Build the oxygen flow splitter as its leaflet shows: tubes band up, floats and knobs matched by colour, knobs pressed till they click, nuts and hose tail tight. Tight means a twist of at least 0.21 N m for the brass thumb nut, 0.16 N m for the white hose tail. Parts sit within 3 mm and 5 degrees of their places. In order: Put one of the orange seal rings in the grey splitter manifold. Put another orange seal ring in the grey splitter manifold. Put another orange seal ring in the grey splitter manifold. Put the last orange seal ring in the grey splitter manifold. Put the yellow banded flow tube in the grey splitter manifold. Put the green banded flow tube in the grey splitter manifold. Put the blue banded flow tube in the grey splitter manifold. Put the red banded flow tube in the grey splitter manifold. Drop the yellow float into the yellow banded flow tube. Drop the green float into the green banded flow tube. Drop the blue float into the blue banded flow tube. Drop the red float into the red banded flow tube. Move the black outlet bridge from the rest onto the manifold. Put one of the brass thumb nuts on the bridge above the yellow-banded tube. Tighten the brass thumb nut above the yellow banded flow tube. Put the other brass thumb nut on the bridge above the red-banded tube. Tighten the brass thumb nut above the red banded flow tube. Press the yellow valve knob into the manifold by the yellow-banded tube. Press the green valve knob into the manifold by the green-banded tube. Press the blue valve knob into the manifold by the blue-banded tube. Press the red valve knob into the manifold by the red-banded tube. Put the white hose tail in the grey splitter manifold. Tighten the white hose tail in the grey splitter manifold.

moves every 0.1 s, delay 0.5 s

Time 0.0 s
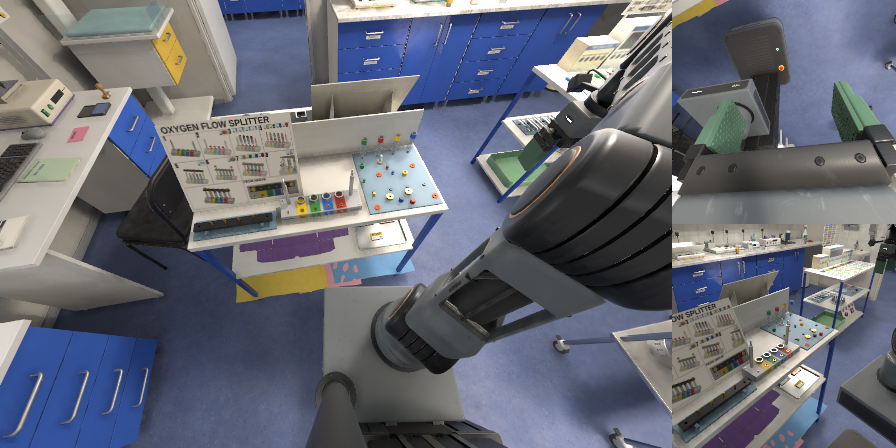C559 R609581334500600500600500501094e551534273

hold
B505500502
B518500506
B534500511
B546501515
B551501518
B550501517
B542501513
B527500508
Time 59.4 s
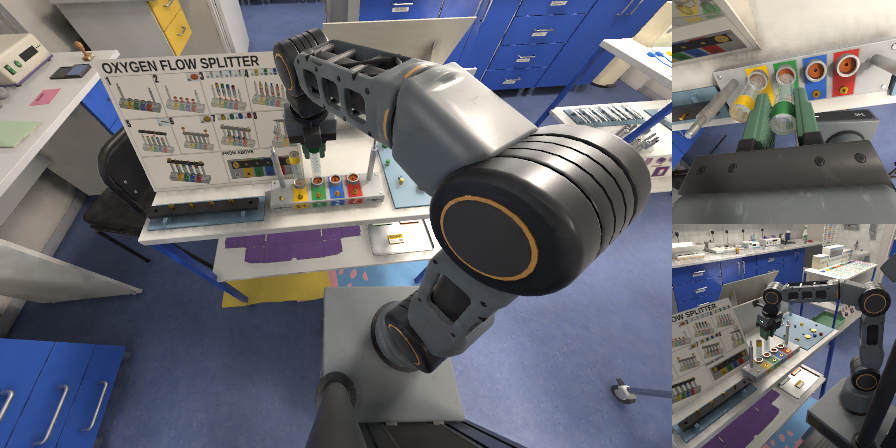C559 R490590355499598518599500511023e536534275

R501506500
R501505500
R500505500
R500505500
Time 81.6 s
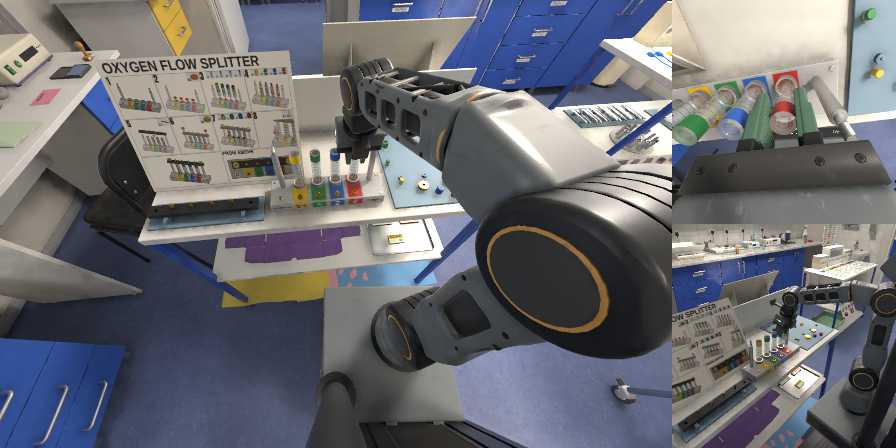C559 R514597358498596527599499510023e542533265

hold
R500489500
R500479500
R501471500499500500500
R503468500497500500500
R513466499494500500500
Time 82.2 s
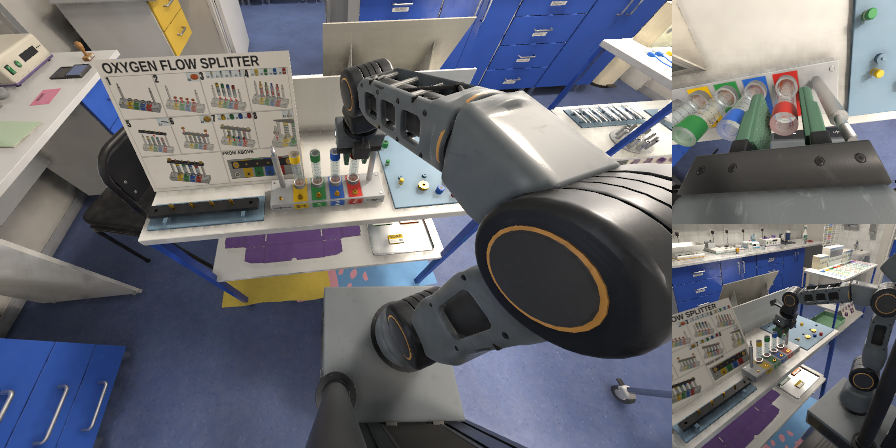C559 R514597358498596527599499510032e542533265

R525469498492500499494
R539483499491500499500
R548499499491500499500
R551514499491500499500
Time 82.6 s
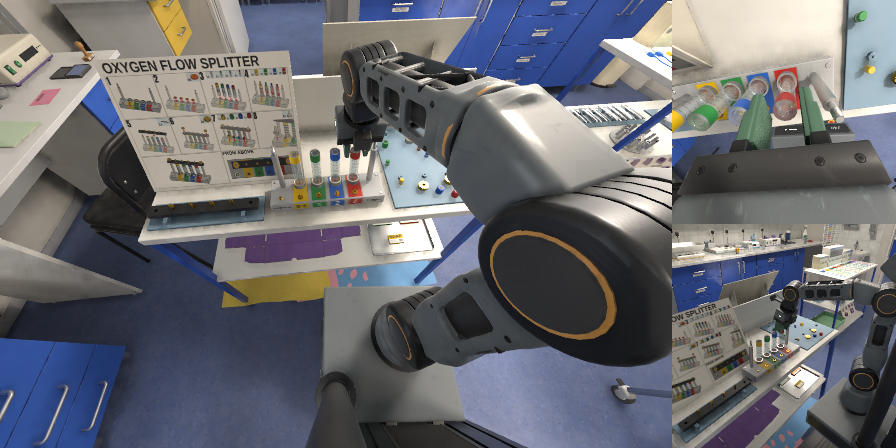C559 R514589358498596527599499510032e543533265

R547523499491500498500
R539533499493500498500
R530540499494500499500
R519544499
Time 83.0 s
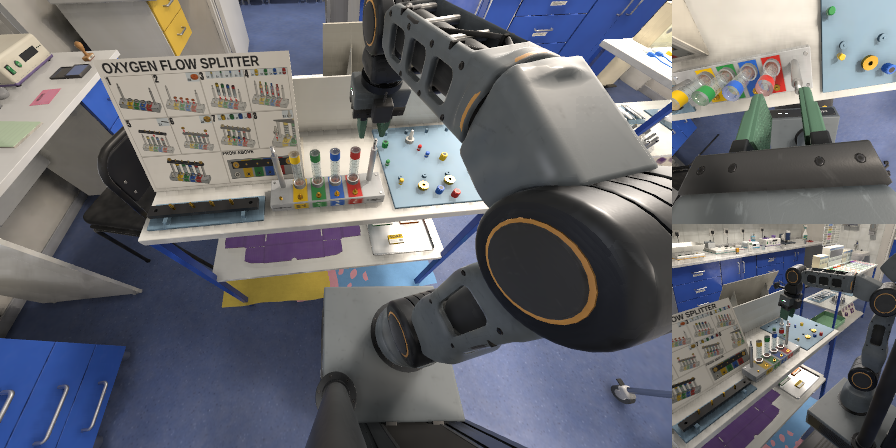C559 R524578357498599517599500510029e543533266

R512544500498500499500
R506542499
R503539500
R501530500500500500500
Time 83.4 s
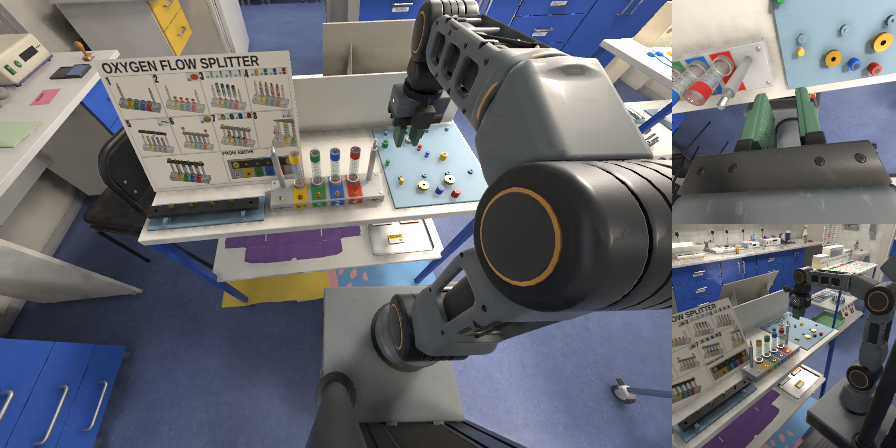C559 R543586356500600505599500511026e543533269

R501520500
R500509500
R500503500
hold
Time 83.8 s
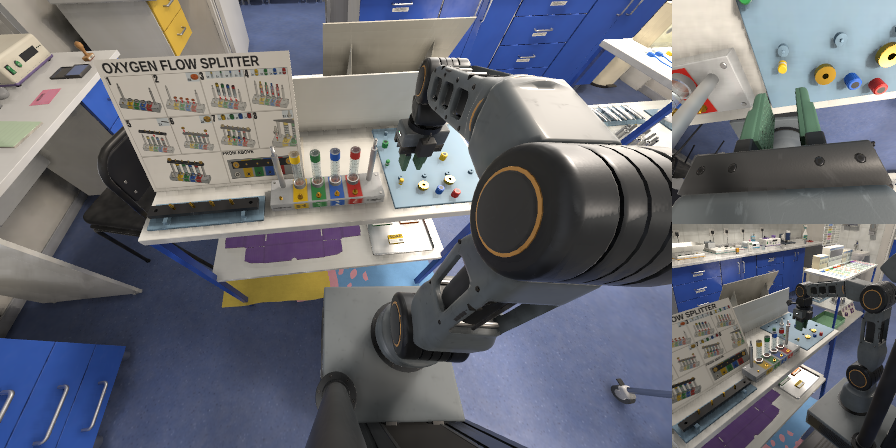C559 R549604356500600501599500511026e543534274

hold
R499505499
R498511499
R498513499499500500500
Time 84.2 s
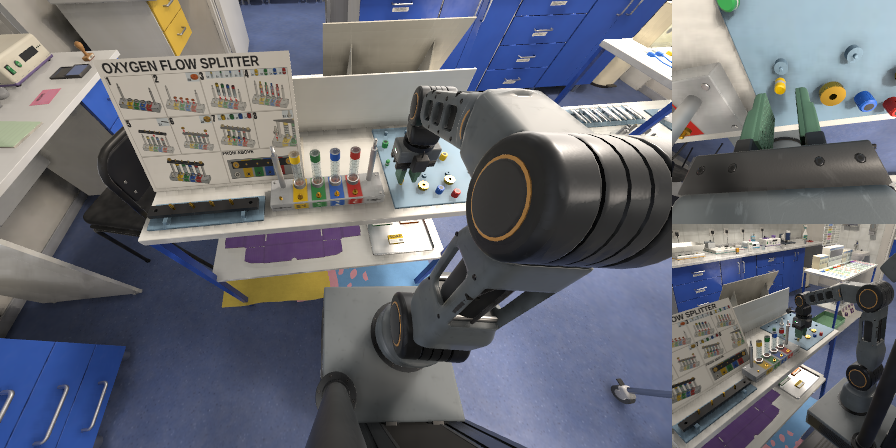C559 R549614356500600501599500511026e544534276

R499510500
R500506500
hold
hold
R500499500500500500483
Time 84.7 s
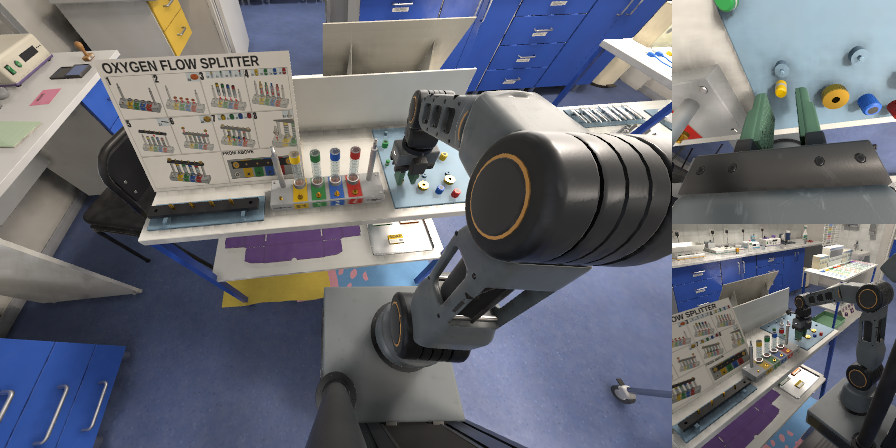C559 R549617356500600501599500511026e544534278

hold
hold
R500500500
hold
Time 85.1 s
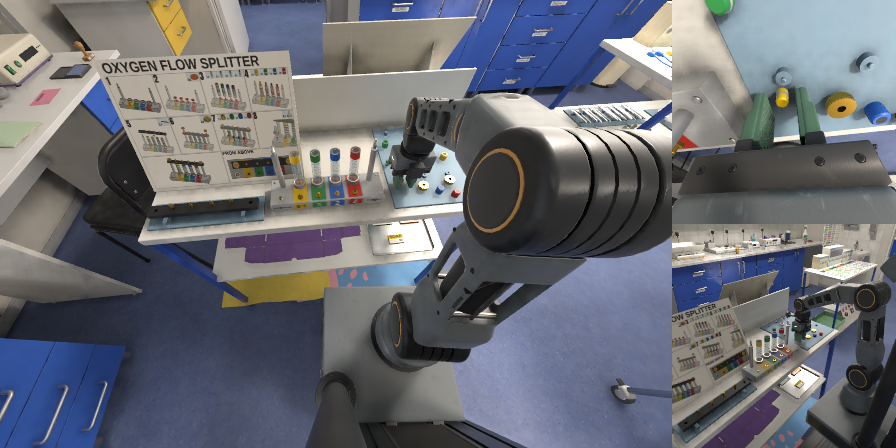C559 R549619356500600500599500511026e544535279

hold
hold
R500500500500500500497
hold
hold
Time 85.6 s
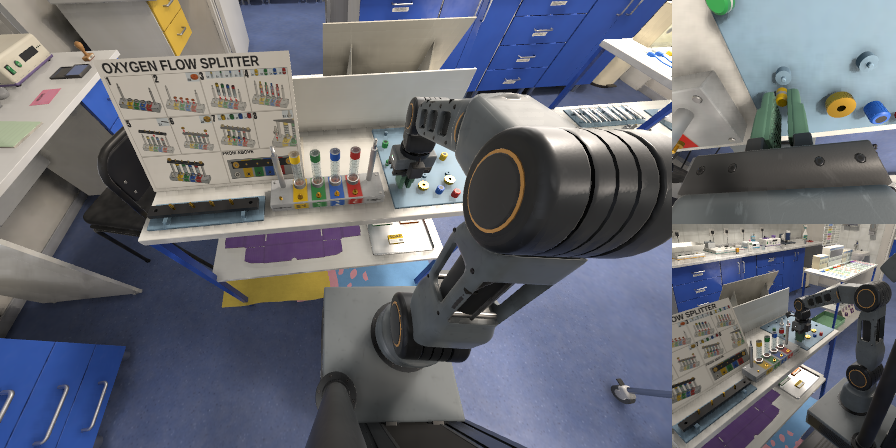C559 R549619356500600500599500511011e544535278

R500492500
R500482500
R497470500
R493462499
R488455499
R483452499
R479452499500500500500
R476454498
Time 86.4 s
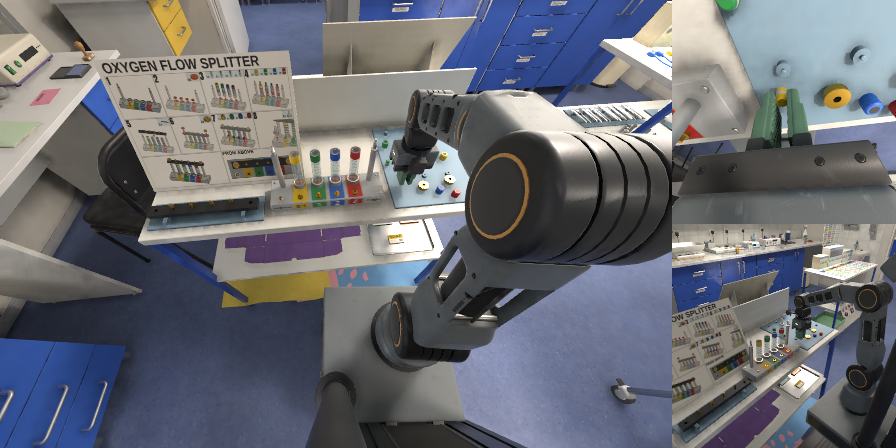C559 R548612356500600500599500511011e543534276

R472457497
R467460497
R461468497
R455477497
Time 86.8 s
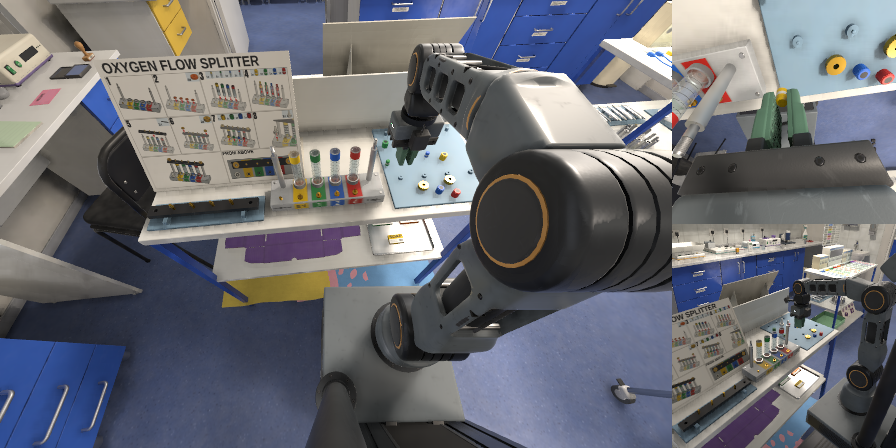C559 R542592355500600500599499511011e543533271

R450489496
R448498496
R448507496
R449512496
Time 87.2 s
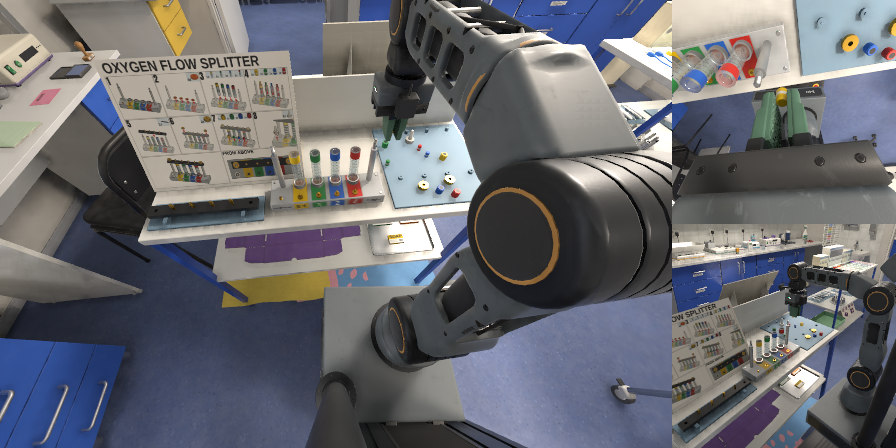C559 R528575354501600500599499511011e542534271

R449515496
R450516496
R455517497
R463516497
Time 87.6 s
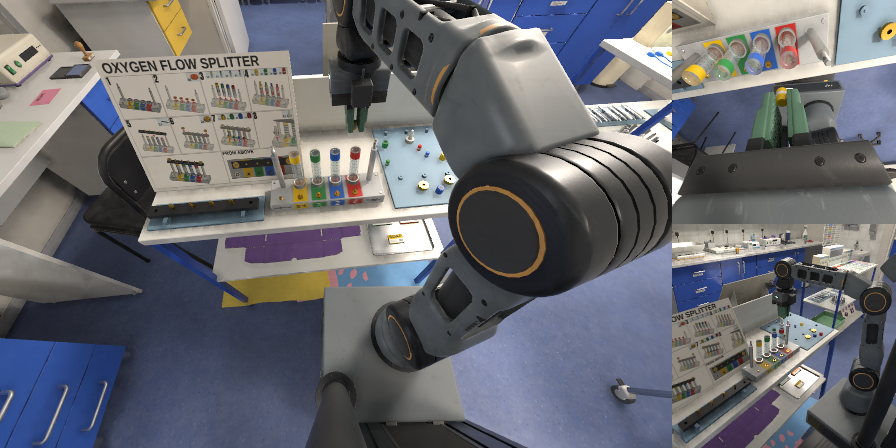C559 R509572353501600500599499511011e539534274

R474514499
R484512499
R493507500
R498503500
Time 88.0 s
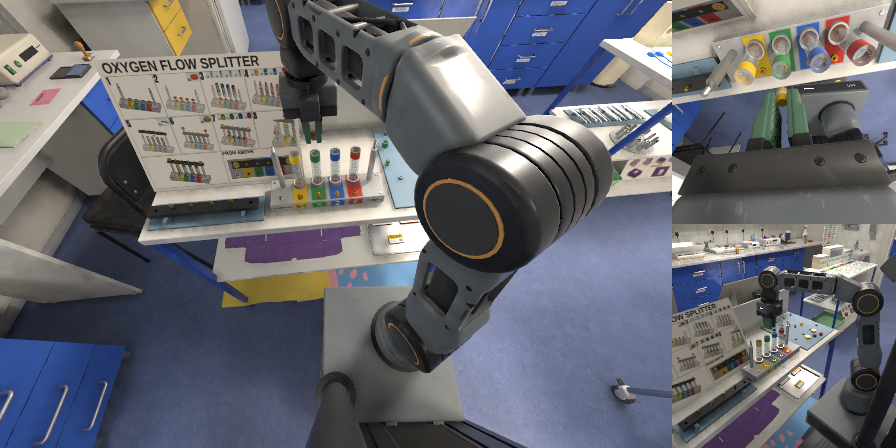C559 R486579351501600500599499511011e532536280

hold
hold
R501505500
R501510501
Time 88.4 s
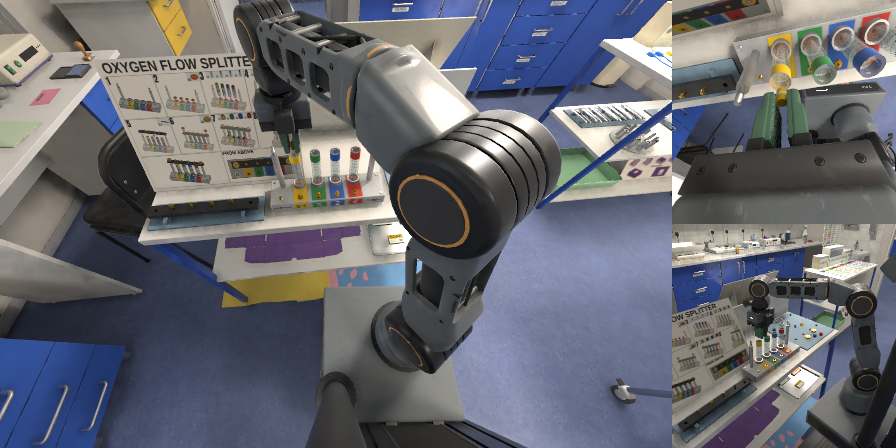C559 R478584350501600500599499511011e529537283

R500511501
R500509501
R500507500
R500506500
R500504500
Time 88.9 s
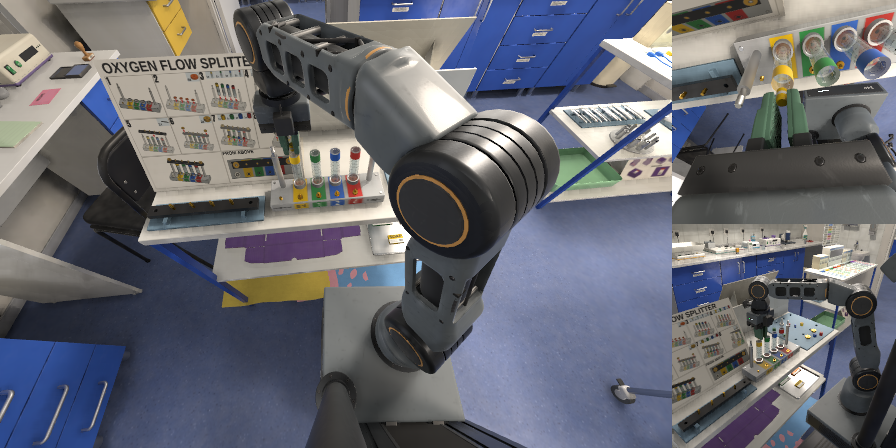C559 R478585350500600500599500511011e529537283

hold
hold
hold
R500499500500500500508
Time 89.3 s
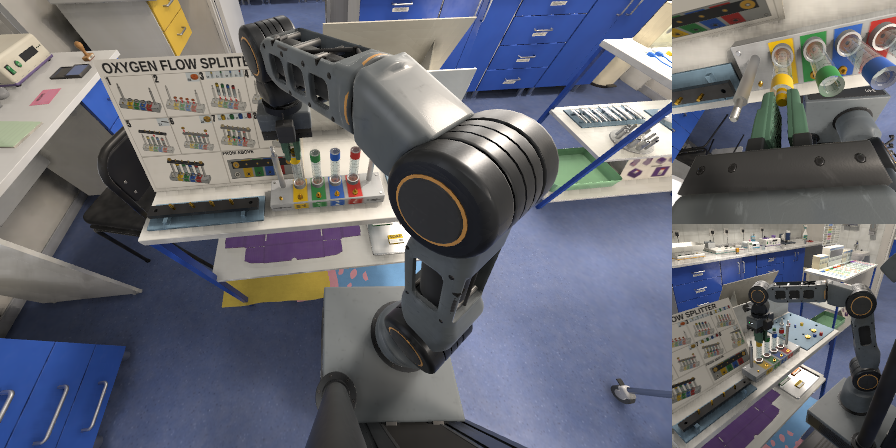C559 R478589351500600500599500511011e529537283

hold
R500500500
hold
hold
hold
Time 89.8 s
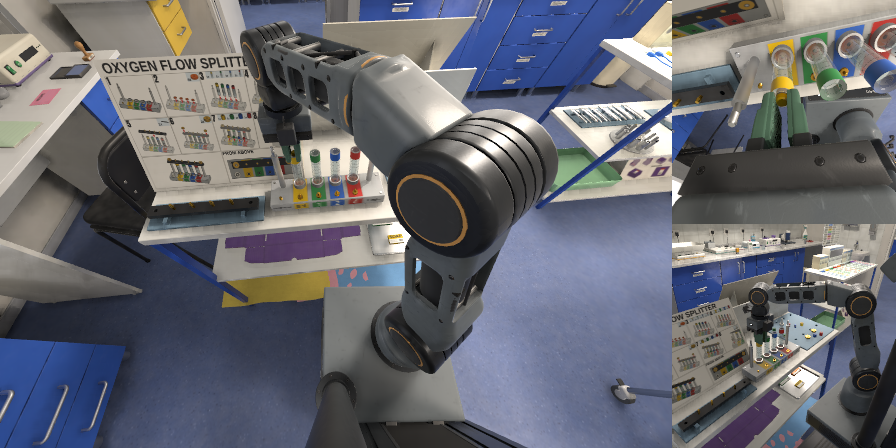C559 R478590351500600500599500511011e529537283

hold
R505494502
R512488505500500500507
R526488510
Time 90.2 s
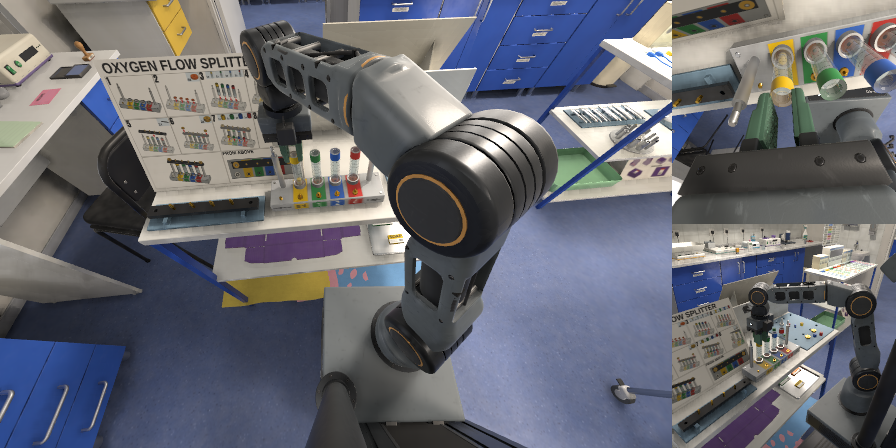C559 R478590351500600500599500511019e529537283

R538493516
R547496520
R549498520
R550501520
R550504521
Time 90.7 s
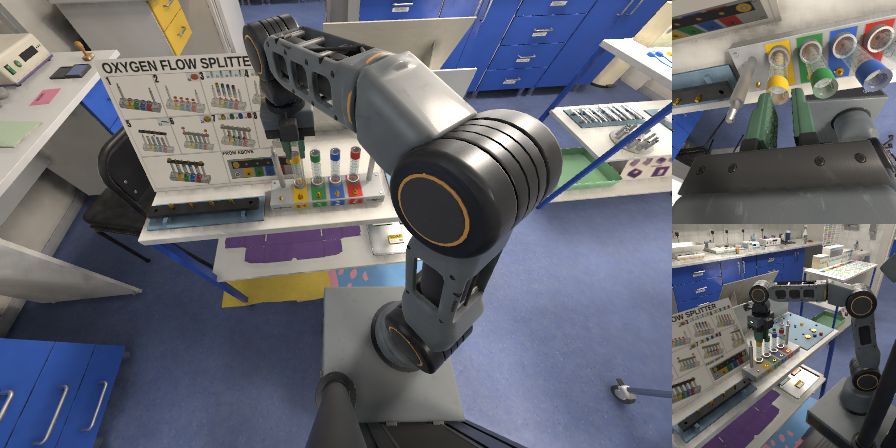C559 R481587352500600500599500511019e530537283

R549507521
R548511520
R546518520
R544525519
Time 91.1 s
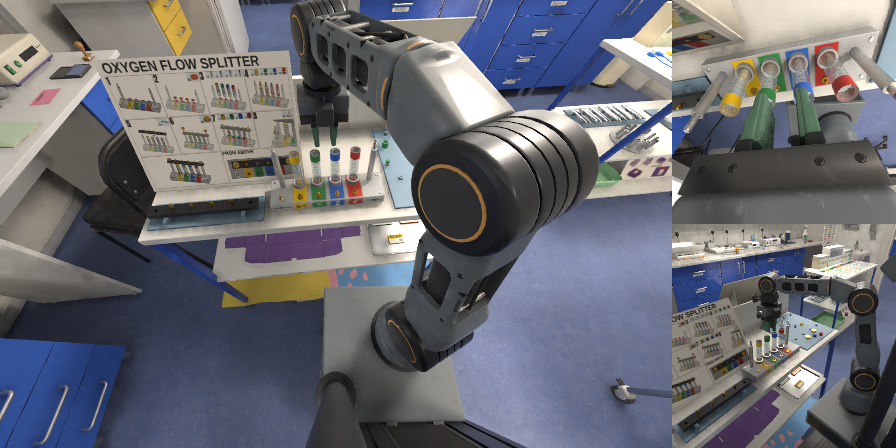C559 R501585360500600500599500511026e535536282

R539532517
R533536514
R524538510
R516536507501500500500
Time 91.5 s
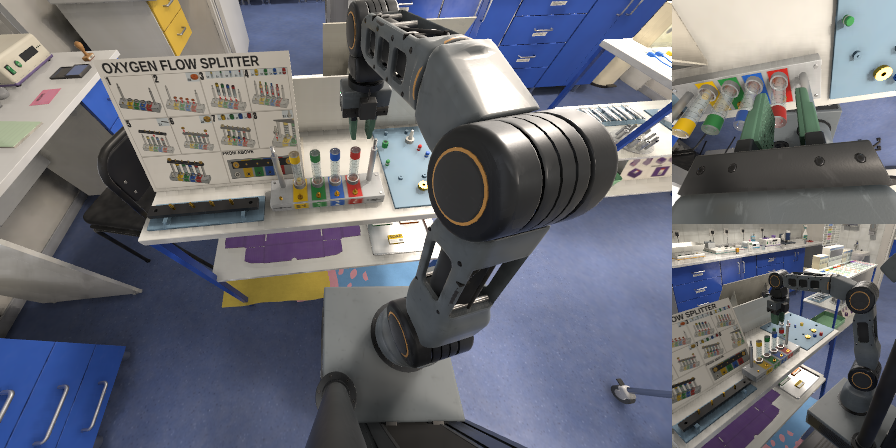C559 R520588367500600500599500511026e538536285

R508529504
R503520501
R501510500
hold
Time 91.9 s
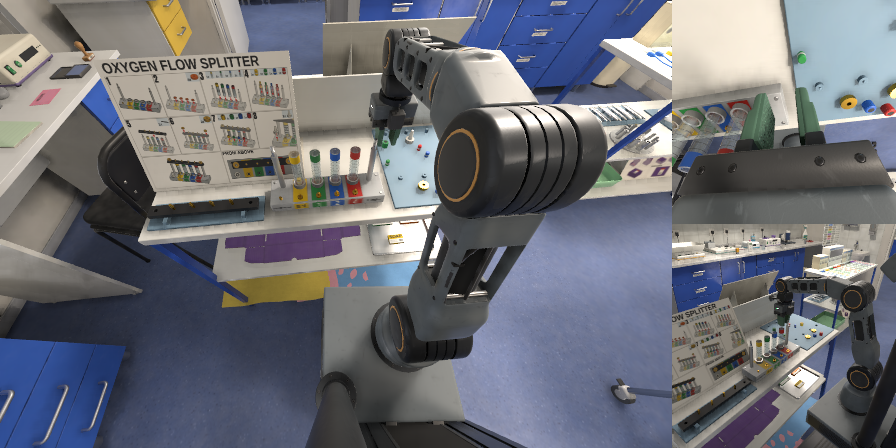C559 R538602375500600500599500511026e542538292

hold
hold
R500506501
R501512501
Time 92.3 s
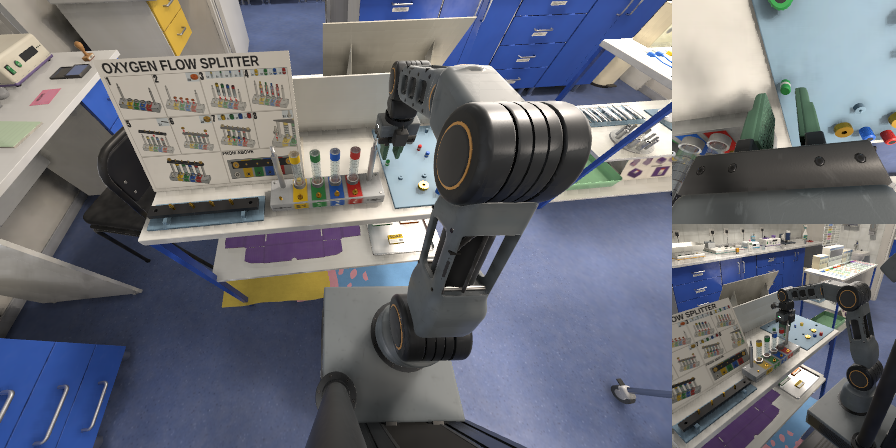C559 R541613376500600500599500511026e542539295

R501514501
R500512500
R500507500
R500502500
hold
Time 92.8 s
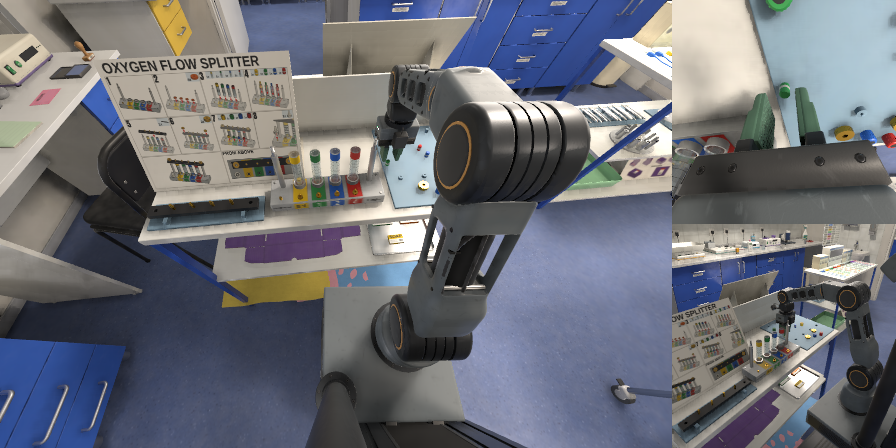C559 R541614376500600501599500511026e542539295

R500500500500500500483
hold
hold
hold
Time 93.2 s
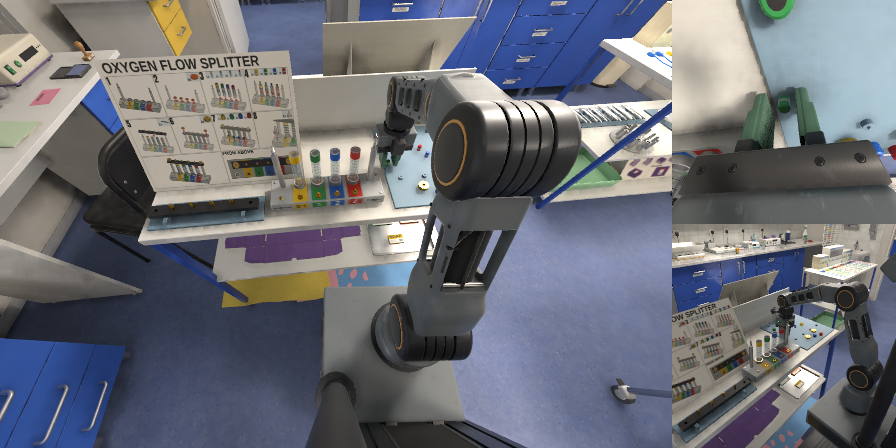C559 R541619377500600500599500511026e542540297

hold
hold
hold
R500500500500500500497
hold
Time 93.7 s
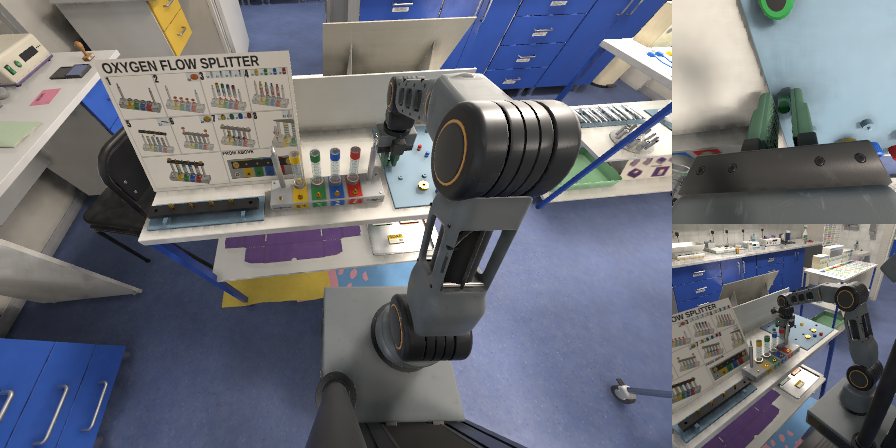C559 R541619377500600500599500511012e542540297

hold
R500491500
R500481500
R498469499
R495461498
R489455495
R482453492
R475456489
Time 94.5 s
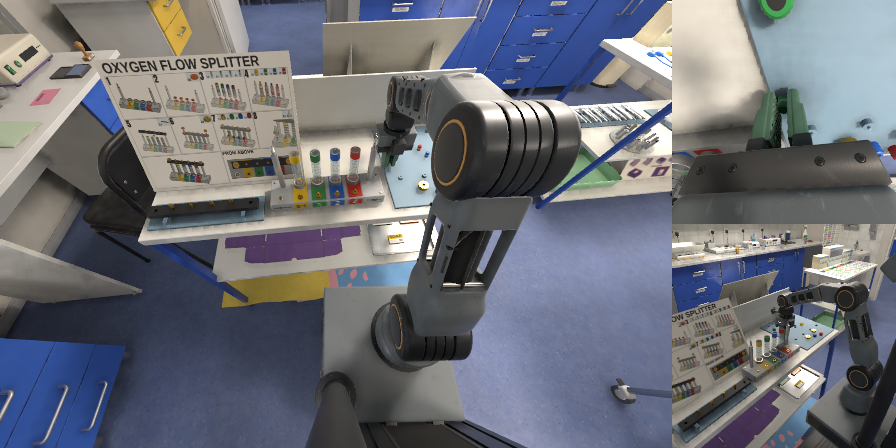C559 R541617377500600501599500511011e542540295

R469461486
R464467484
R460472482
R456479480
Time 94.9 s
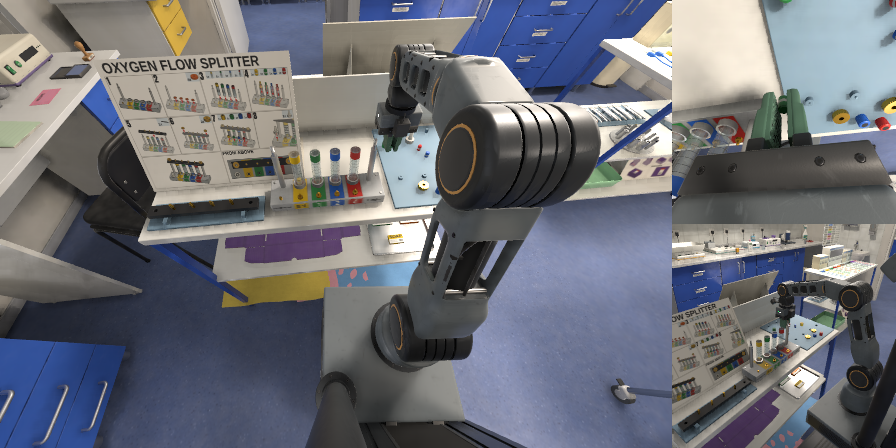C559 R539602376500600501599500511011e542538292

R454485479
R453494479
R453501479
R457507481
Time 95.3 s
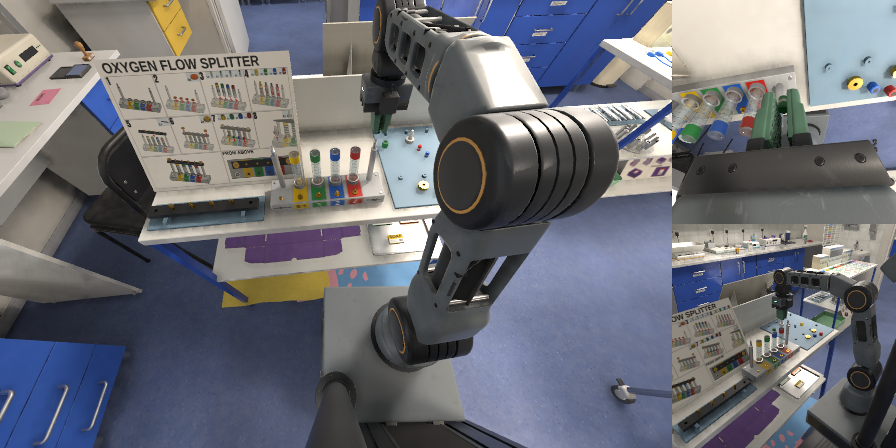C559 R524584369500600501599500511011e539536285

R463510484
R475512489
R485511493
R494507497
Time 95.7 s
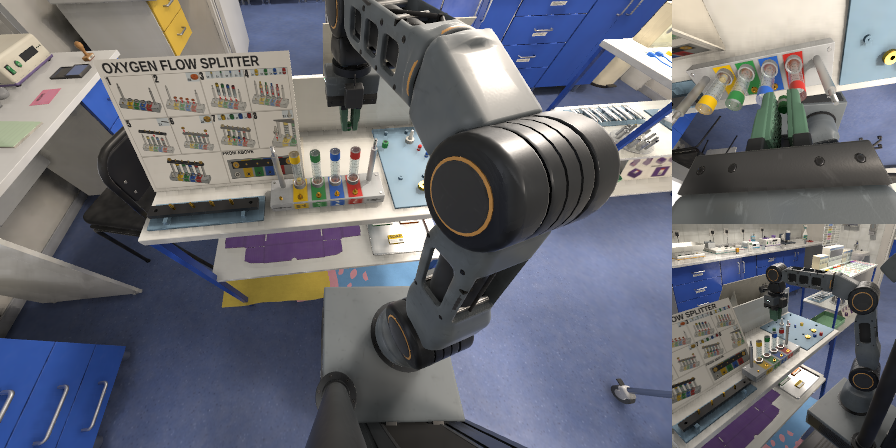C559 R507578362500600501599500511011e536536282

hold
hold
hold
R500505500
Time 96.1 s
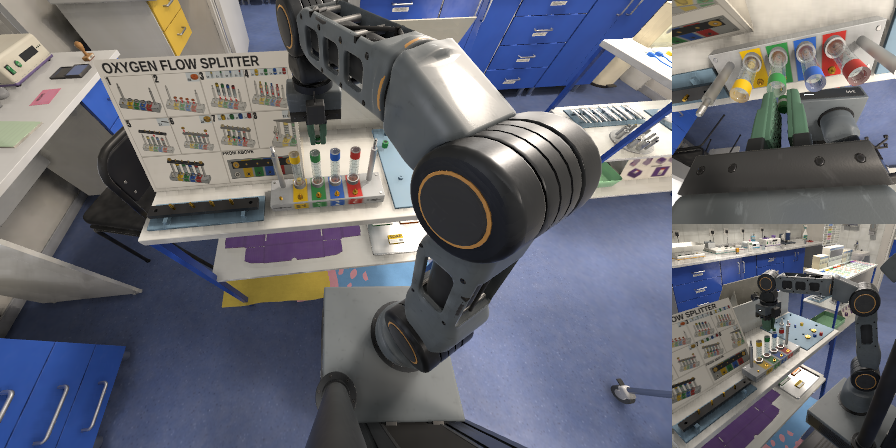C559 R492582355500600501599500511011e533536281

R501510500
R501511500
R500509500
R500507500
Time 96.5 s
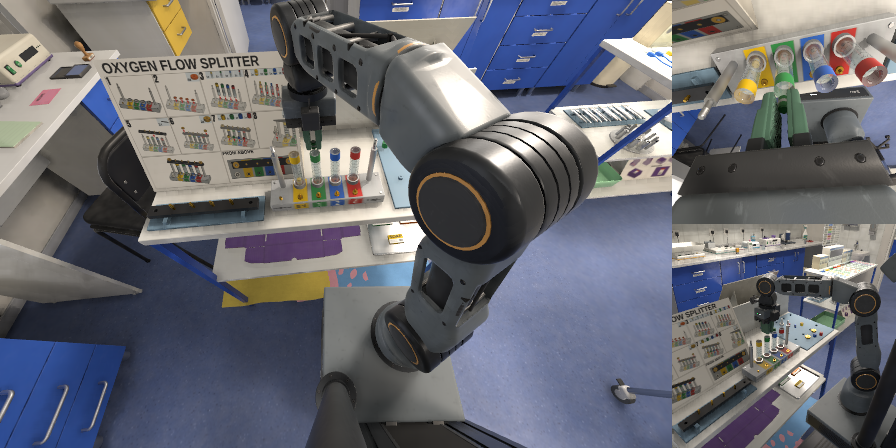C559 R490584354500600500599500511011e533536281

R500506500
R500504500
hold
hold
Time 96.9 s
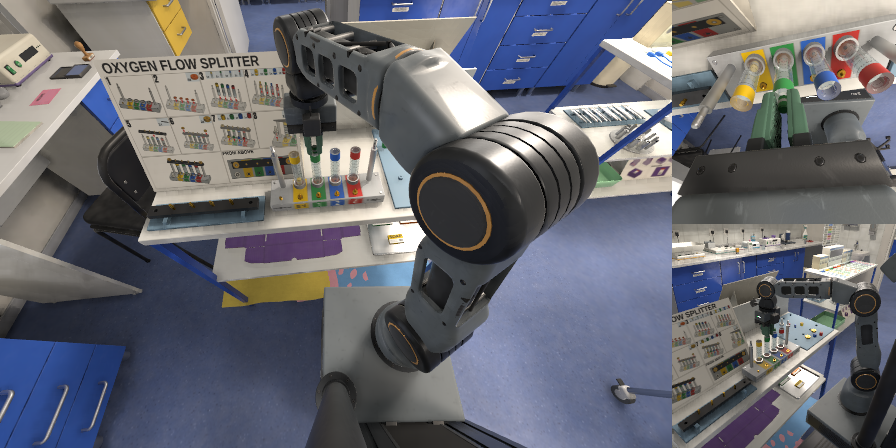C559 R490588354500600500599500511011e533536281

hold
R500499500501500500508
hold
hold
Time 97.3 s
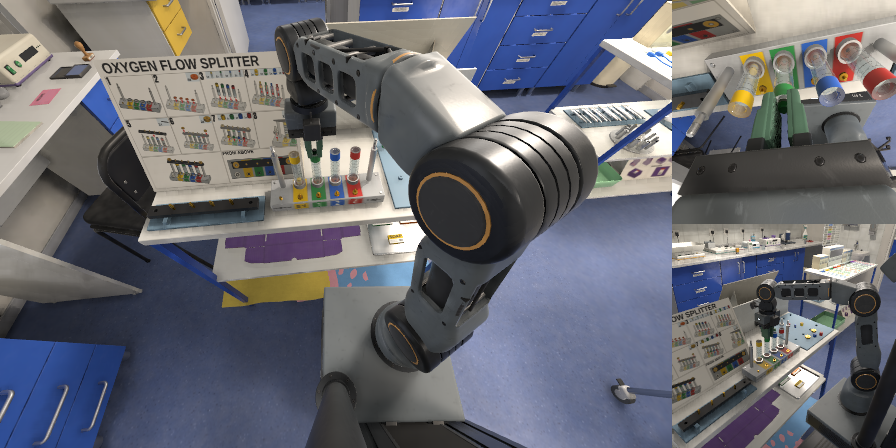C559 R490590354500600500599500511011e533536281

hold
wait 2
R506491502
R513481505500500500507
R526474511
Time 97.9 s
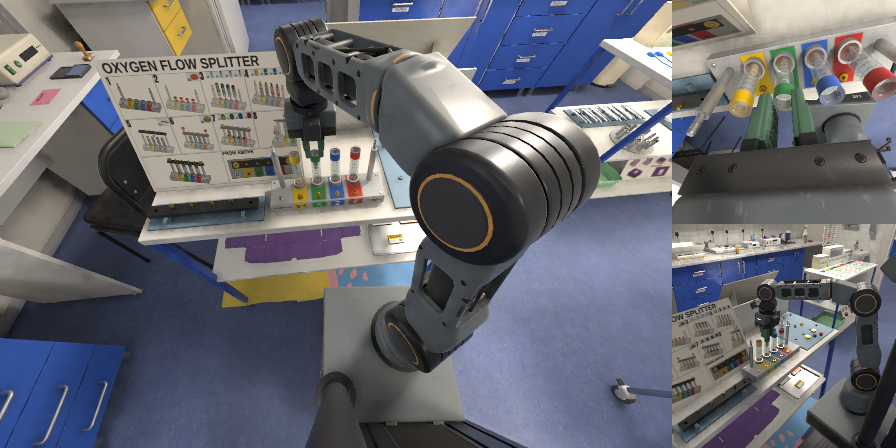C559 R490590354500600501599500511019e533536280

R539474516
R548480519
R551489519
R552501520
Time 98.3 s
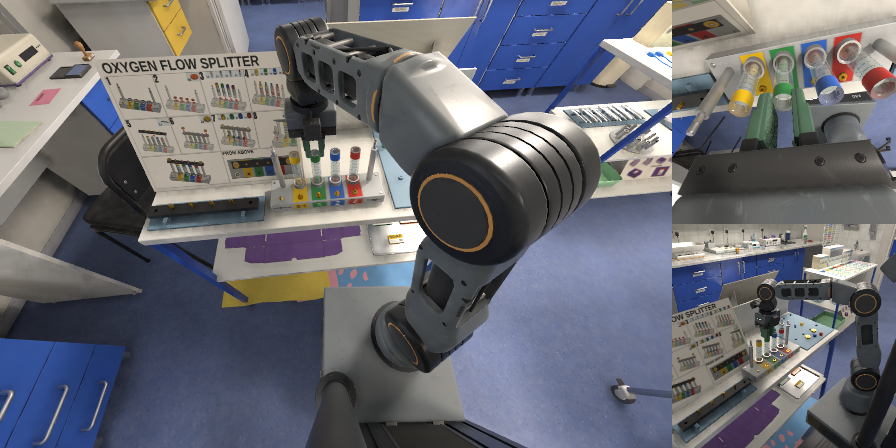C559 R492587355500600501599500511019e534535280

R552510521
R550519521
R548526519
R547530518
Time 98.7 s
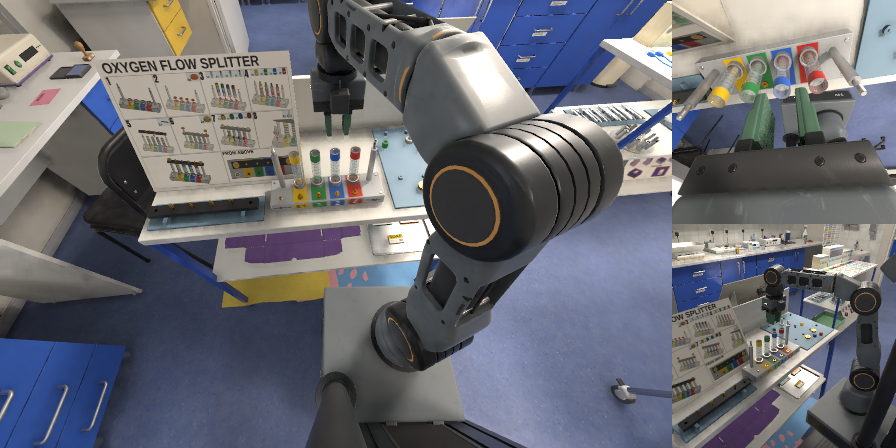C559 R506578360500600501599500511026e536535281

R546531518
R546531519
R546531519
R546531518
